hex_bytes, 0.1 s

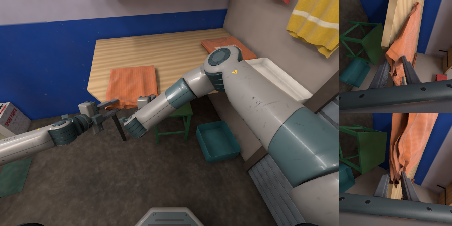R -78 542 534, 15 42 90, -8 -90 43, 28. L -259 532 492, 42 36 83, -8 -90 43, 36. Base. Head 0 50. Camera 1349, 0 77 64, 100 0 0

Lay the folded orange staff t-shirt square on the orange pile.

7FC8137ED8057F77FFCF37FB8027F7800800800BDD800800800800800
